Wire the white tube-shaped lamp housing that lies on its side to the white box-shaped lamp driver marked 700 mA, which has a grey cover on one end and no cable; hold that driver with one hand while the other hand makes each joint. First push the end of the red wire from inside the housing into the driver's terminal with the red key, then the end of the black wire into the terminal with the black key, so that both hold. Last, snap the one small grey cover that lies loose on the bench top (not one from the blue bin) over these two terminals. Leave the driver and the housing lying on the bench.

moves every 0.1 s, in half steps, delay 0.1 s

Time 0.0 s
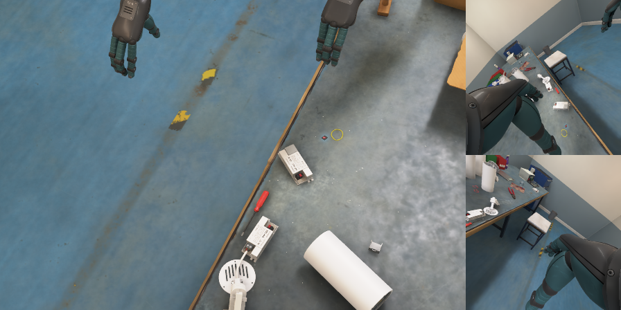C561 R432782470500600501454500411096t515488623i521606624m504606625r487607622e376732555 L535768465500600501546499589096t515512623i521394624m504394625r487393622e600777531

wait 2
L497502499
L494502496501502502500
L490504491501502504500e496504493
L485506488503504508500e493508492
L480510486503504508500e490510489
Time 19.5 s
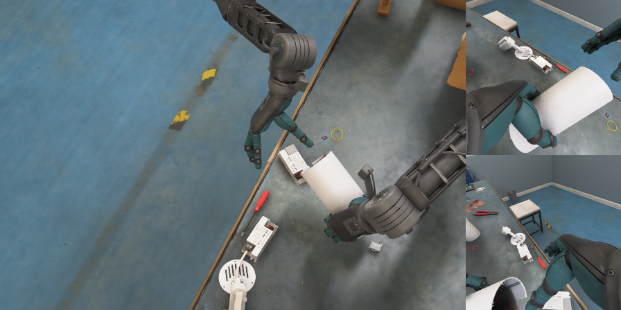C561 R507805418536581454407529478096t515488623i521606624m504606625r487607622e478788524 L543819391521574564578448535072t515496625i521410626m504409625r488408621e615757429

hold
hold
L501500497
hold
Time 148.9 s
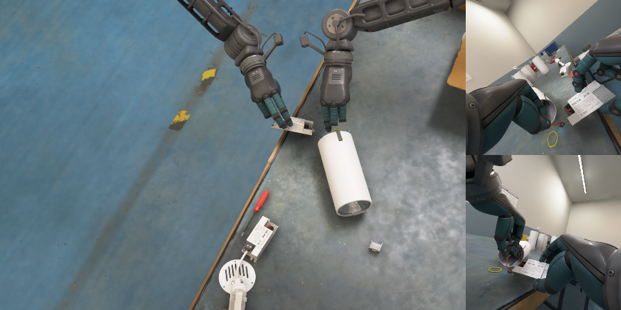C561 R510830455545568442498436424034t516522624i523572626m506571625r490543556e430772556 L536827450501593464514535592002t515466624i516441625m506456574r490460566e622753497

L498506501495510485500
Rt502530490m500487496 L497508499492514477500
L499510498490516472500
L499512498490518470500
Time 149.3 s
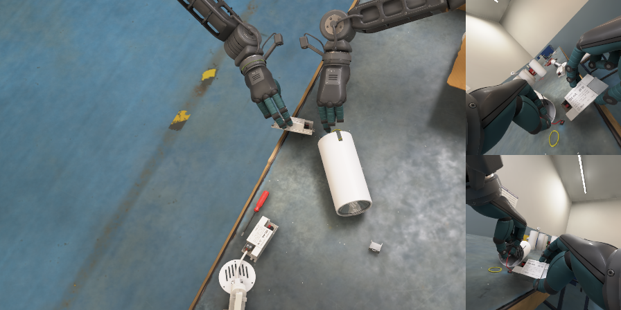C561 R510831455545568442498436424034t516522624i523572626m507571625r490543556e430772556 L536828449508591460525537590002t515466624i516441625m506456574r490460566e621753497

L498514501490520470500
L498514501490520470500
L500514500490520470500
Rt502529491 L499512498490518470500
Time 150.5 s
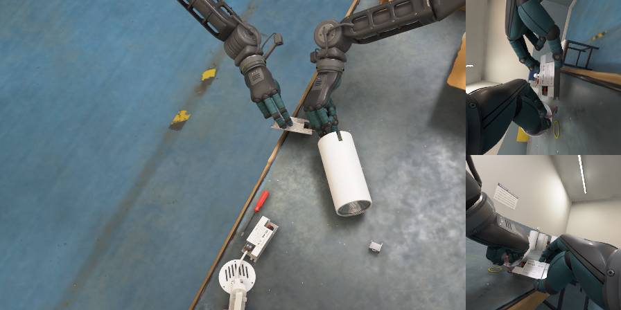C561 R510830455545568442498436424034t515522624i524571625m507571625r490543556e430773556 L537835447535569437570526567002t515466624i516441625m506456574r490460566e614757494

L506510492
L503506495
hold
hold
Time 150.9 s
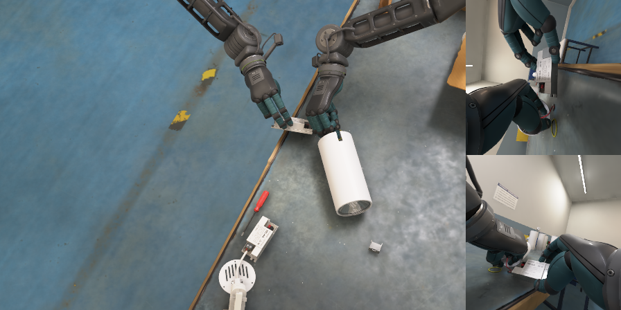C561 R510830455545568442498436424034t515522624i524571625m507571625r490543556e430773556 L538837446535569437570526567002t515466624i516441625m506456574r490460566e614757494

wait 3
Lt500496500i500504500
Rt503527492m499487496
hold
Lt500496500i501504500
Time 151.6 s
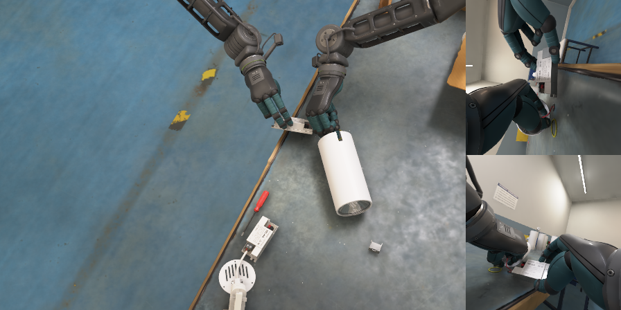C561 R510830455545568442498436424034t515522624i524571625m507571625r490543556e430773556 L538837446535569437570526567000t515463624i516444625m506456574r490460566e614757494

Li501504500
Lt500497500
Lt499496500i500505499
Lt499495500
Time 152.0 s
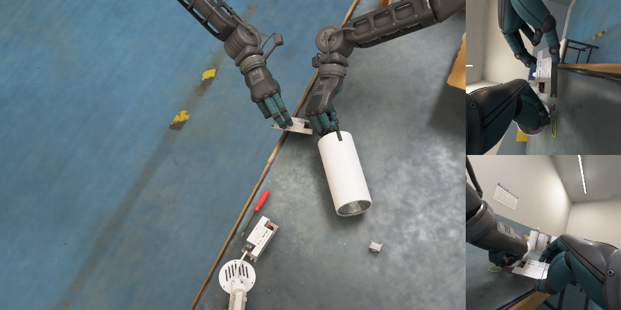C561 R510830455545568442498436424034t515522624i524571625m507571625r490543556e430773556 L538837446535569437570526567000t516461624i517447626m506456574r490460566e614757494

Lt499495500i500505499
Lt500494500i501505499
Lt500494499
Lt500495498m500500499
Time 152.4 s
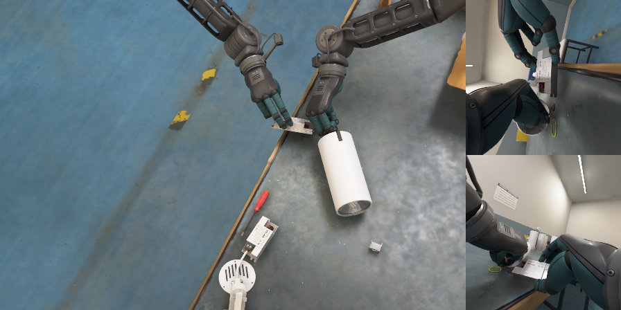C561 R510830455545568442498436424034t515522624i524571625m507571625r490543556e430773556 L538837446535569437570526567000t515459626i516448626m506456574r490460566e614757494

Lt501490497i502509497m500500497r500500497
Li501509497
Rt504527492 Lm500500497r500500497
Lm500500497r500500497
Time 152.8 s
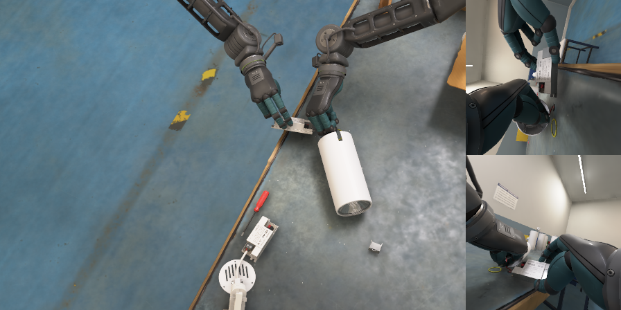C561 R510830455545568442498436424034t515522624i524571625m507571625r490543556e430773556 L538836446535569437570526567000t515458626i517448626m506456572r490460564e614757494

Lm500500497r500500497
Lm500500497
Lm500500497r500499498
hold
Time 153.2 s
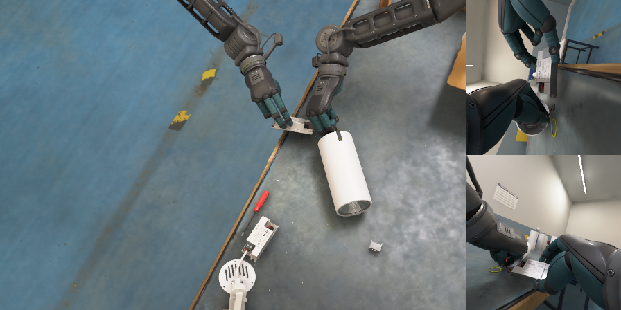C561 R510830455545568442498436424034t516522624i524571625m507571625r490543556e430773556 L538837446535569437570526567000t515458626i516448626m506456569r490460561e614757494

hold
Lr500499499
hold
L500498500503502501500t501491497
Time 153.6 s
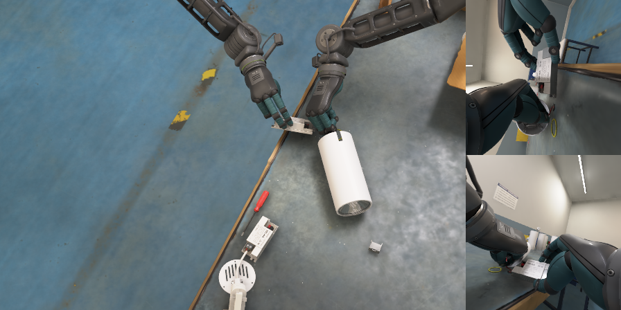C561 R510830455545568442498436424034t516522624i524571625m507571625r490543556e430773556 L538837446535569437570526567000t515458626i516448626m506456567r490459559e614757494

L500492500509502501500t500492498i501507498r500500501
L500484500516500503500t500493498m500500501
L498480501520500504500t501494498i501506498m500500502r500501502
L497478503523500505500m500500503r500501502
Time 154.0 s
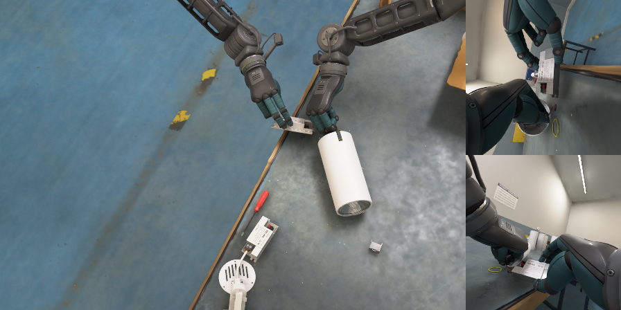C561 R510830455545568442498436424034t516522624i524571625m507571625r490543556e430773556 L537835447533574442570522568000t515458626i516448626m506456567r490458560e616754493

L497482503523500505500i501505498r500501502
L497484503520500504500m500500502r500500502
L497490503516500503500m500500502r500500502
L497494505511500502500
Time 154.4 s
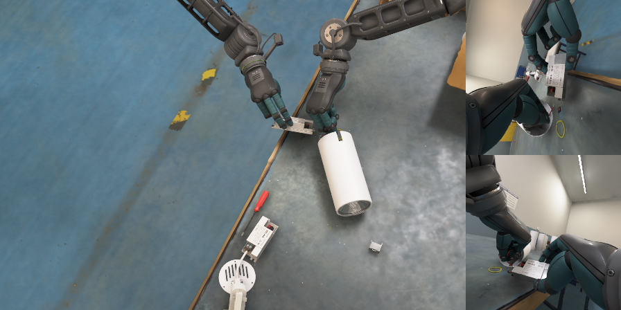C561 R510830455545568442498436424034t516522624i524571625m507571625r490543556e430773556 L537832448531582453569514571000t515459626i517450625m506456570r490459562e619750492

L498498507t500493498
L499500509r500500501
L499500509m500500501
L497502509
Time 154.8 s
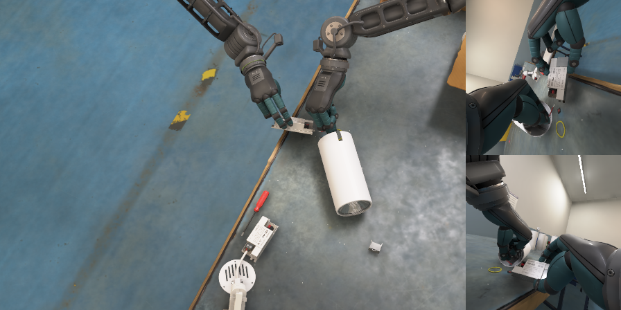C561 R510830455545568442498436424034t516522624i524571625m507571625r490543556e430773556 L537831449531585457569511571000t515460626i517450625m506456571r490459563e619749492

L498500507
hold
hold
hold
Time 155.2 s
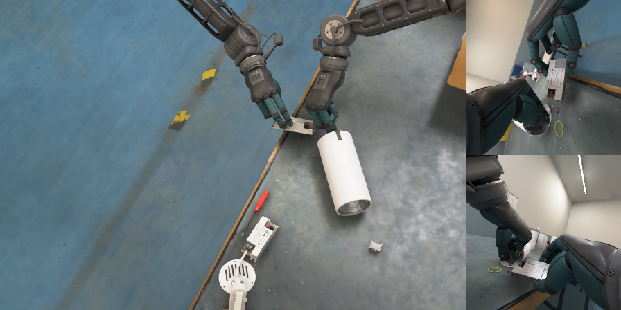C561 R510830455545568442498436424034t516522624i524571625m507571625r490543556e430773556 L536831450531585457569512571000t514460626i517450625m506456572r490459564e619750492

hold
hold
hold
hold
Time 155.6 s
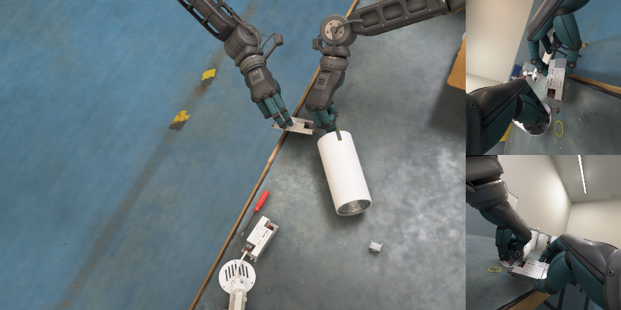C561 R510830455545568442498436424034t516522624i524571625m507571625r490543556e430773556 L536831450531585457569512571000t514460626i517450625m506456572r490459564e619750492

L497500505
L499502509
L498502511
L498500511
